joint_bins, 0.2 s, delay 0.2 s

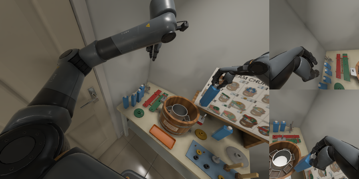R joints 55 65 -33 103 72 -76 22, 650 -232 432, 0 0 -100, 93 37 0, 13, tips 16 32 123, 25 61 125, 6 61 124, -14 42 56. L joints 84 54 -52 105 61 -107 81, 616 129 542, 2 1 -100, -92 -39 -2, 17, tips 16 -30 123, 25 -64 125, 6 -64 124, -13 -40 67. Torso joints 720. Base. Camera 127 33 741, 68 29 -67, 39 -92 0

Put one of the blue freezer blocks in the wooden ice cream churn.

112 124 121 132 111 144 132 0 128 128 128 128 128 128 128 128 128 128 128 128 128 128 128 128 128 128 128 47 128 128 128 128 128 128 128 128 128 128 128 128 128 128 128 128
